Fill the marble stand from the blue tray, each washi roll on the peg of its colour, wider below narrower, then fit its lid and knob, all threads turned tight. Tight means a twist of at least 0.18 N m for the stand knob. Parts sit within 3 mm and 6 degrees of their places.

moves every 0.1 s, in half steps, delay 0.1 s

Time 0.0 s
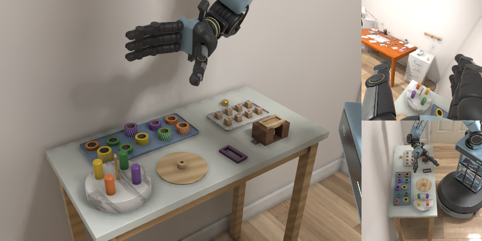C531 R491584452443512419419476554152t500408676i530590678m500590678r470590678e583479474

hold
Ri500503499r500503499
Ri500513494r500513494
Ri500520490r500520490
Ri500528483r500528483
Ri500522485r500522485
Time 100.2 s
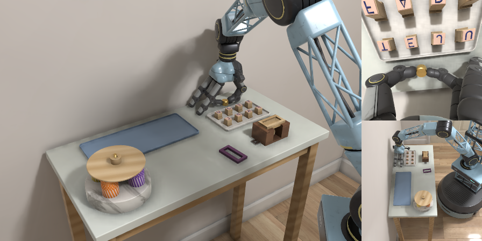C531 R540669557500600500408500460019t500477656i530616665m500520658r470618663e561547456

R498472496t500513495i500494504r500492506
R482456472500498500500i500493505r500492505
R465446447t500513494m500479489r500492505
R450450426501498498500i500496503r500492505
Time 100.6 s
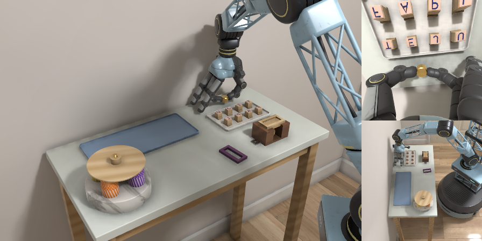C531 R538663553500600500409500459019t500478657i530609670m500520659r470608670e564543450

R442460416501496498500i500500499r500492504e508470432
R437468408e508474434
R439470409498496499500e511476441
R439470409i500504498r500495502e515478446
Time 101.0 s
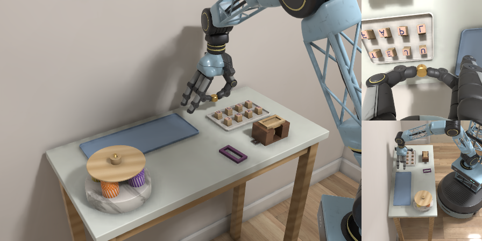C531 R525654535500600501410501457019t500478657i530603673m500520659r470599674e566536436

R438472411497496501500e516480449
R439472409
R438470411500498500500
R437472408500496500500i500499500
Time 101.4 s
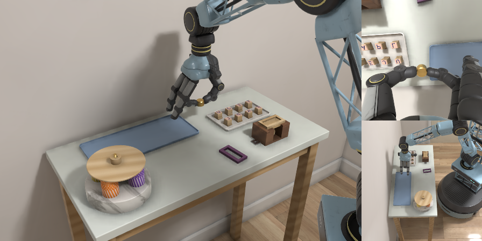C531 R512648516500600500411500455019t500478657i530607671m500520659r470595676e570532425

R437472408
R438472411497496501500i500498501
R438470411i500495503
R439472409498496499500
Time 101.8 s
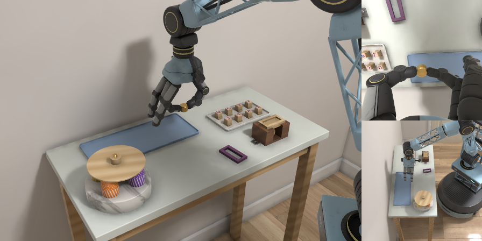C531 R499642497500600500412500453019t500478657i530606671m500520659r470595676e573530418

R437472408
R439472409499498502500
R438472411499496502500
R438470411e491502473
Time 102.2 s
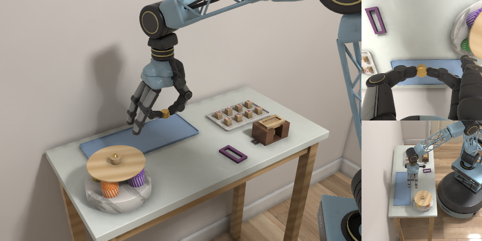C531 R485636478500600501413500451019t500478657i530601674m500520659r470595676e574529412

R437472408498496499500e485504472
R437472408
R438474411500496500500
R439484409
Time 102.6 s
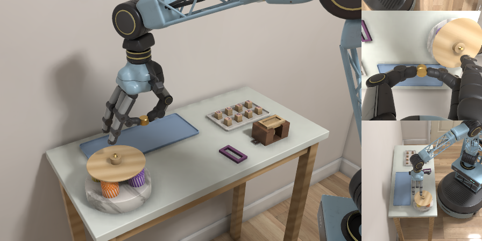C531 R472630458501600500414501449019t500478657i530601674m500520659r470595676e570530407

R441498410499496502500
R449524427
R465544450
R481542474
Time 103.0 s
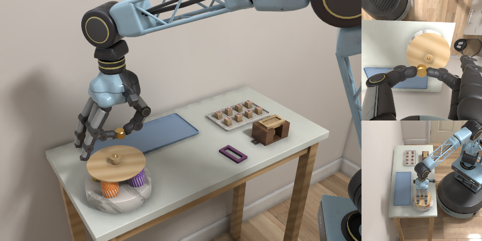C531 R460632441500600501415501447019t500478657i530601674m500520659r470595676e565533403

R494530491499498502500
R500514500
R502504501
R500498500500500500500
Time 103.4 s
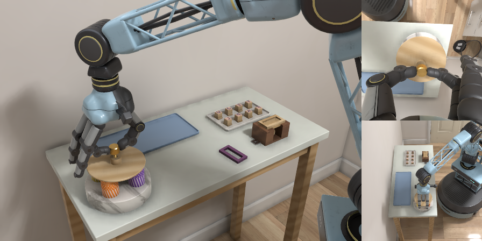C531 R458638439500600500416500446019t500478657i530601674m500520659r470595676e563533403

hold
R500500500
R502504501
R503510502
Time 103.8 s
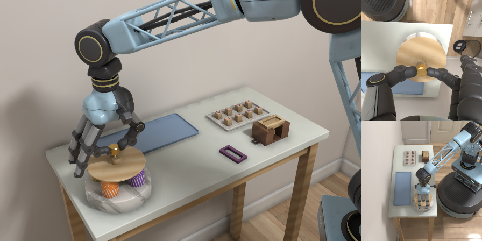C531 R458638439500600500416500446019t500478657i530601674m500520659r470595676e563533403

R503512502
R502510501
R500506500
hold
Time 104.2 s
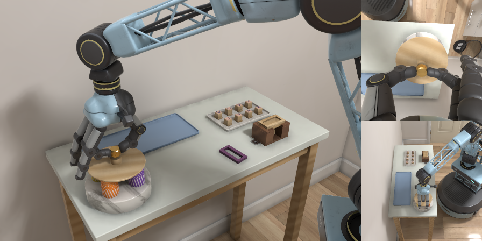C531 R459640439500600500416500446019t500478657i530601674m500520659r470595676e562534403

Rt500512495m500478488
hold
hold
R502500501500506500500t500511495m500479489
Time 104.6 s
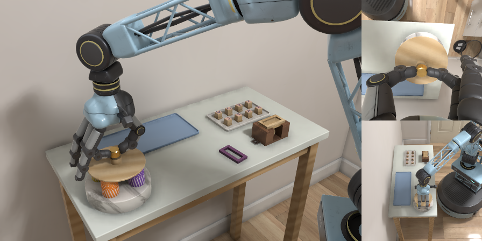C531 R458640439500600500416500446019t500478657i530601674m500520659r470595676e562534403

R502500501500514500500m500480489
R502500501500526500500
R500500500500540500500t500510495m500481489
R500500500500560500500m500481490e493504481
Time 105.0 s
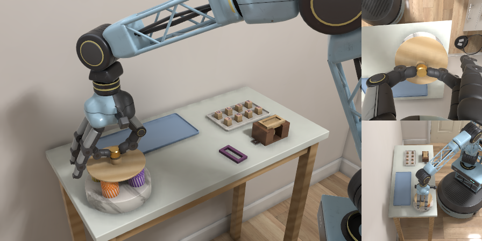C531 R458640439500600500407500463019t500478657i530601674m500520659r470595676e562534402

R500502500500578500500
R500502500500586500500
R501500503498588499500
R500500500499584497500
